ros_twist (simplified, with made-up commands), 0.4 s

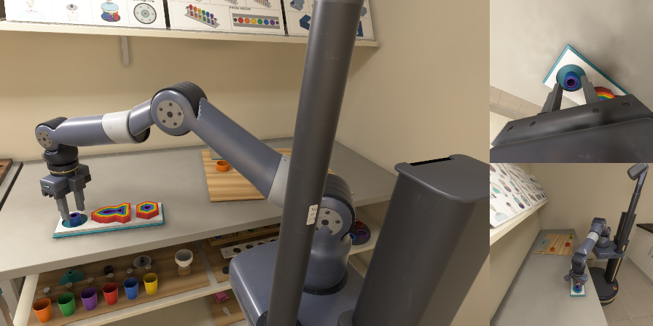R 440 524 50, 0 1 -100, 75 -67 0, 39. Base. Camera -360 388 558, 82 -37 -44, -38 -92 7

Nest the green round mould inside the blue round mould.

twist: {linear: {x: -0.007, y: -0.152, z: 0.043}, angular: {x: 0.00, y: 0.00, z: -0.32}}
gripper: {position: 0.052}
cmd_vel: {linear: {x: 0.000, y: 0.000}, angular: {z: 0.000}}
